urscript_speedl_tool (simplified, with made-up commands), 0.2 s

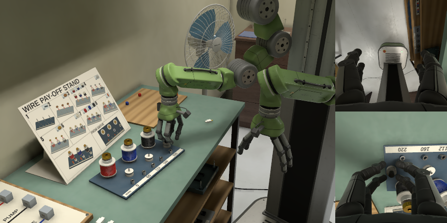R -9 693 1161, 0 100 0, -58 0 -81, 20, tips 18 -18 147, 18 18 146, -18 18 146, -18 -18 146. L 283 623 914, 0 100 0, -74 0 67, 126, tips 18 74 147, 18 -74 147, -18 -74 147, -18 74 147. Base. Camera 748, -1 45 89, 100 3 0

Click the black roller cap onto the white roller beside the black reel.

right: speedl(in_tool([0.004, -0.004, -0.019, 0.00, 0.00, 0.00]), a=5)
right: rq_move(215)
right: set_thumb([0.000, 0.000, 0.000])
right: set_index([0.000, 0.000, 0.000])
right: set_middle([0.000, 0.000, 0.000])
right: set_ring([0.000, 0.000, 0.000])
left: speedl(in_tool([0.000, 0.000, 0.000, 0.00, 0.00, 0.00]), a=5)
left: rq_move(0)
left: set_thumb([0.000, 0.000, 0.000])
left: set_index([0.000, 0.000, 0.000])
left: set_middle([0.000, 0.000, 0.000])
left: set_ring([0.000, 0.000, 0.000])
set_base([0.000, 0.000, 0.00])
